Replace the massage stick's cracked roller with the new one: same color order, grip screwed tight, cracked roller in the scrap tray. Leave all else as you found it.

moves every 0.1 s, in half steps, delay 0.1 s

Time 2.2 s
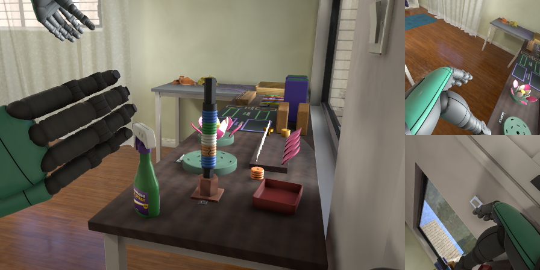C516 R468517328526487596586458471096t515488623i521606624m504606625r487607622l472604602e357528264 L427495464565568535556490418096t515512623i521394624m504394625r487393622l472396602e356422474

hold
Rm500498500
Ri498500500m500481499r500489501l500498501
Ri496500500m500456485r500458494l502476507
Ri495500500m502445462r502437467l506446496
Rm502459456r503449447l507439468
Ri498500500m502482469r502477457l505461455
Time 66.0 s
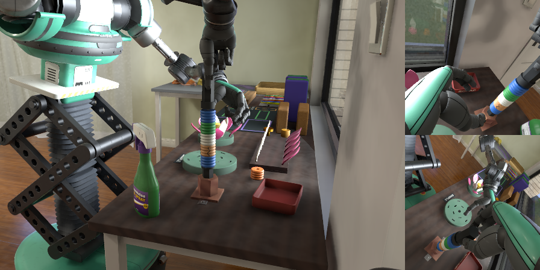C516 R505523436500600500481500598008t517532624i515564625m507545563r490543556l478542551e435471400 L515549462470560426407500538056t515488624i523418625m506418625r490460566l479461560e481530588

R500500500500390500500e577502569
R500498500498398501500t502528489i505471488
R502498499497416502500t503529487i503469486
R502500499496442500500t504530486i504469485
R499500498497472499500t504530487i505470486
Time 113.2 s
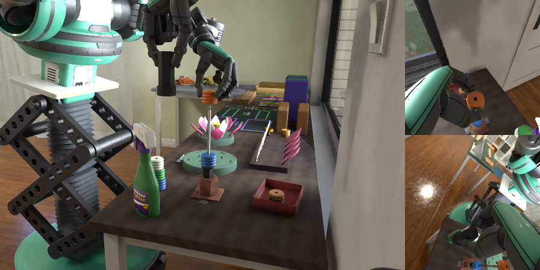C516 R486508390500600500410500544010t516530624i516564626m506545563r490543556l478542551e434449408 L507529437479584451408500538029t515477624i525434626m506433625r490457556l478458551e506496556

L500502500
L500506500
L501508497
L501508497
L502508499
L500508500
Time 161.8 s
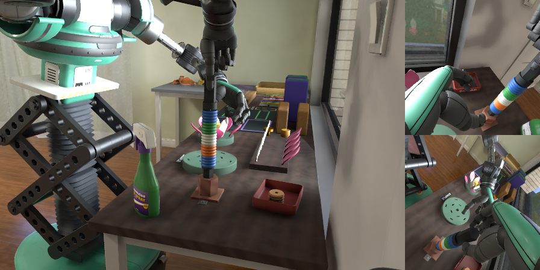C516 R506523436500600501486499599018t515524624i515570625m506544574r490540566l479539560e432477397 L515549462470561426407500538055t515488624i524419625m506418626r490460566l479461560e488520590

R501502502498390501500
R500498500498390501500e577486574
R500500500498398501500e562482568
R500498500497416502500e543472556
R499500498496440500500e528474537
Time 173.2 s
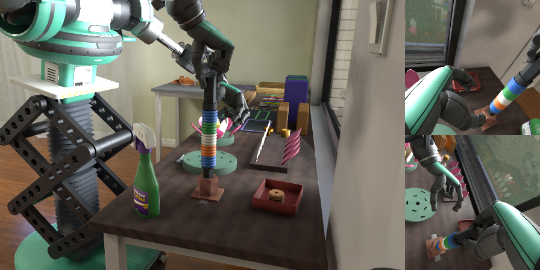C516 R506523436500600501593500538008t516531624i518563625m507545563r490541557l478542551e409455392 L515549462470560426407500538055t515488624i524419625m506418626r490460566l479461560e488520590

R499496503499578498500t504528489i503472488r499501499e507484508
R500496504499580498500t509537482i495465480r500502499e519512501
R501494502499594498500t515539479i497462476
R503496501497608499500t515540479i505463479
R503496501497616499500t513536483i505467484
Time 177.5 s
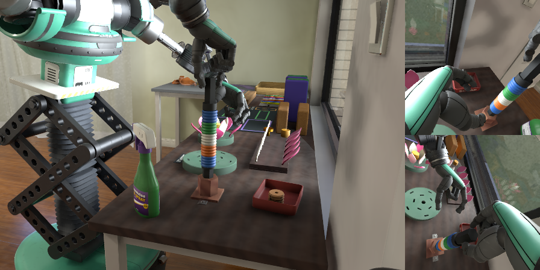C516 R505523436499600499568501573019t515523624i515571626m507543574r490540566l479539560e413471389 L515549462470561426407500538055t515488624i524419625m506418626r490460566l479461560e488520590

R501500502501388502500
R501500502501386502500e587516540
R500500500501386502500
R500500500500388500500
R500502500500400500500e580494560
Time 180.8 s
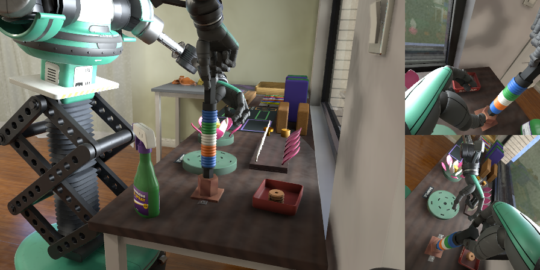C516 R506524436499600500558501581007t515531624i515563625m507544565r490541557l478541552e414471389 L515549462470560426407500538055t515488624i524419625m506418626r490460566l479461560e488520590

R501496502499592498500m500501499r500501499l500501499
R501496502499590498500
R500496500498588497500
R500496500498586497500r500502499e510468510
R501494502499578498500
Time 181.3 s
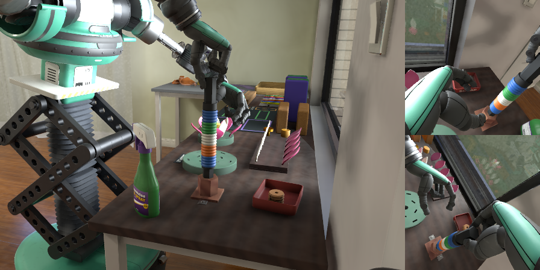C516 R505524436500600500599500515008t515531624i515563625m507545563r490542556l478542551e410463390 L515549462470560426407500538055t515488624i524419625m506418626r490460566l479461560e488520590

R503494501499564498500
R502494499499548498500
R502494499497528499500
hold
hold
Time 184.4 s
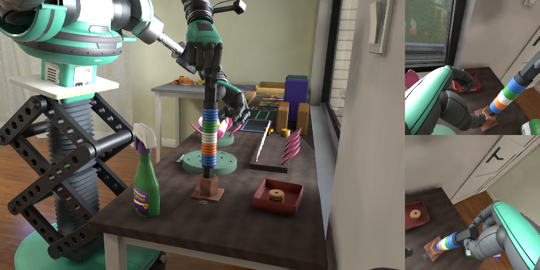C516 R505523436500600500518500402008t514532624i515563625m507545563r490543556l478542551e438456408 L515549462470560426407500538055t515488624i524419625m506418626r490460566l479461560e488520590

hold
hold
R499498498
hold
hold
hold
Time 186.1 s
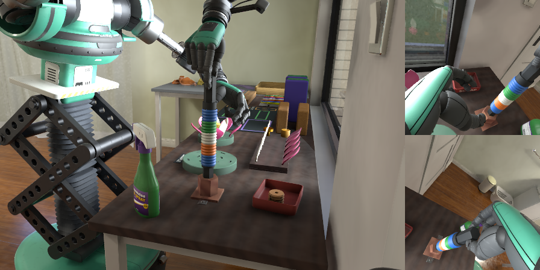C516 R505523436500600500462500408007t510532623i516563625m507545563r490543556l478542551e446453418 L515549462470560426407500538055t515488624i524419625m506418626r490460566l479461560e488520590

R498500501500518500500
R498500501500516500500e505492513
Rt514541477i508460477
hold
R500500500500502500500
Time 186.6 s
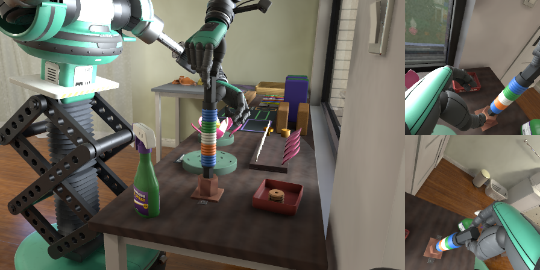C516 R505523436500600500451500413007t511532623i516563625m507545563r490543556l478542551e447451421 L515549462470560426407500538055t515488624i524419625m506418626r490460566l479461560e488520590

Rt515541478i508460478
hold
R498500501500504500500
R498500501502510499500t516541477
R498500501500516500500
R500500500501518502500
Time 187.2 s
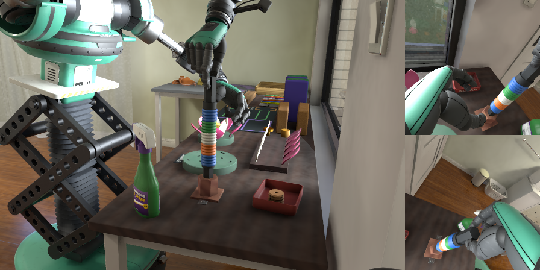C516 R505523436500600500448500415007t511532623i516563625m507545563r490543556l478542551e448452421 L515549462470560426407500538055t515488624i524419625m506418626r490460566l479461560e488520590

R498500501501516502500
R498500501500512500500
Rt519541476i508461478
hold
hold
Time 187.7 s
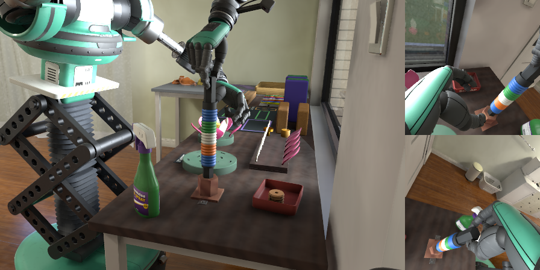C516 R505523436500600499441499419007t509532623i517563625m507545563r490543556l478542551e449453422 L515549462470560426407500538055t515488624i524419625m506418626r490460566l479461560e488520590

R498500501502496499500t512523492i503478492
R498500501502490499500t499500500i500499500
R498500501500484500500t500499500i500501500
R500500500501480502500t500499500i499502500
R500500500501478502500t500499500i499502500
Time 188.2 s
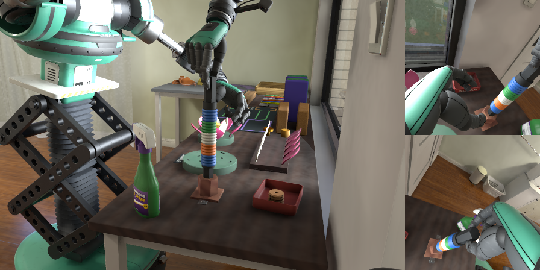C516 R505523436500600500450500413011t509530623i517565626m507545563r490543556l478542551e448452421 L515549462470560426407500538055t515488624i524419625m506418626r490460566l479461560e488520590

R498498501500480500500t500498500i499502500e491488496
R498490501t502490500i499509500m500499504r500498504l500499503 L501500506
R500478500500496500500t504485501i499514500m500498507 L505498513
R500462500500498500500m499498507r500498507l501498506 L509498525
R497452499500496500500t503493501i499505500m499500506r500500504l500499504 L512498530
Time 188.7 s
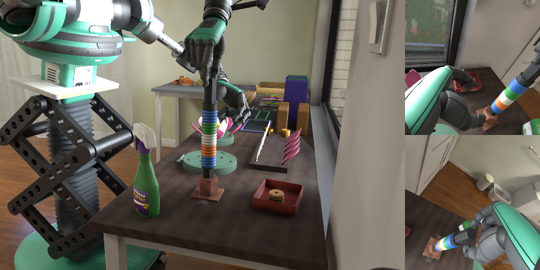C516 R505519436500600500458500409029t513516624i516579626m507543569r490541560l478540554e446449420 L516549464470560426407500538055t515488624i524419625m506418626r490460566l479461560e488518592

R491456496500490500500t502498500m499501504r500500504l500500503 L511500528
R484466493500484500500m500501503l500500502 L506500519
R478472490500476500500r500500502 L503500510
R472470488500472500500e458472475
R470468487500468500500r500499501l501500501
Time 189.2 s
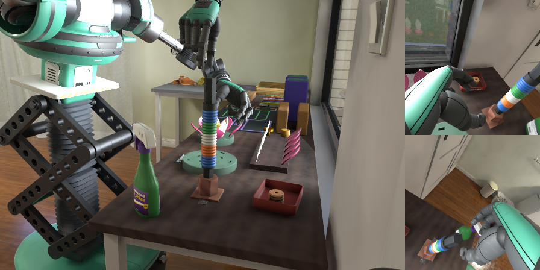C516 R501510434500600500474500403032t515515624i515579626m506544574r490541565l478540558e438443416 L518549469470560426407500538055t515488624i524419625m506418626r490460566l479461560e488516596

R468468488500466500500
R471470489500468500500r500499501
R475476489500474500500l500499501
R484484493500482500500
R491490496498490501500
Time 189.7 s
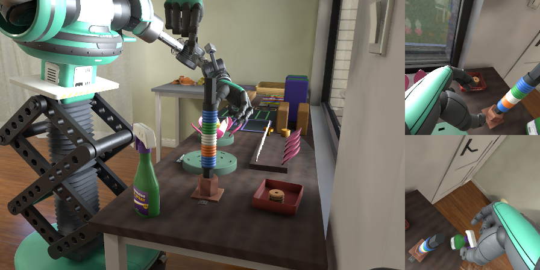C516 R494504432500600501499501400032t515515624i515579626m506544574r490540566l479539559e427440409 L518549469470560426407500538055t515488624i524419625m506418626r490460566l479461560e488516596

R496494498
hold
R500500500500500500500
hold
R498500501
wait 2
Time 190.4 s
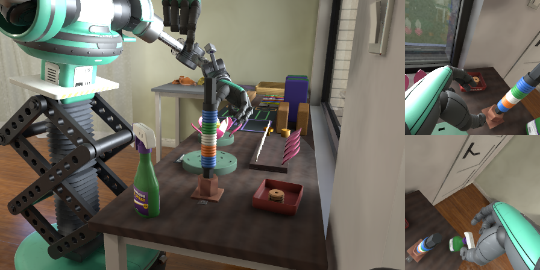C516 R494503432500600500500500400032t515515624i515579626m506544574r490540566l479539560e426440408 L518549469470560426407500538055t515488624i524419625m506418626r490460566l479461560e488516596

hold
hold
hold
hold
hold
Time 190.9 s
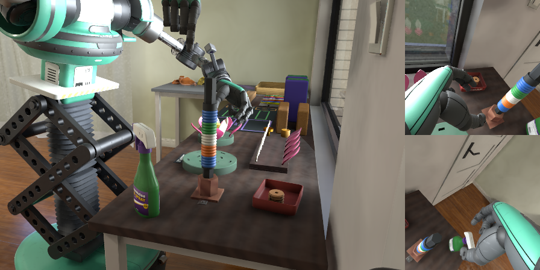C516 R494503432500600500500500400032t515515624i515579626m506544574r490540566l479539560e426440408 L518549469470560426407500538055t515488624i524419625m506418626r490460566l479461560e488516596

hold
hold
hold
hold
hold
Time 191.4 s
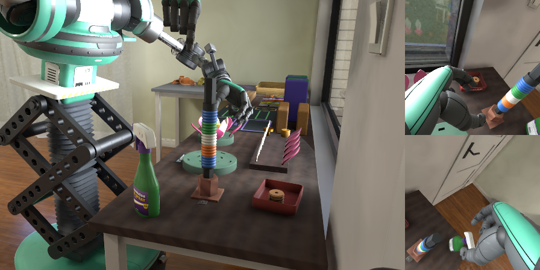C516 R494503432500600500500500400032t515515624i515579626m506544574r490540566l479539560e426440408 L518549469470560426407500538055t515488624i524419625m506418626r490460566l479461560e488516596

done
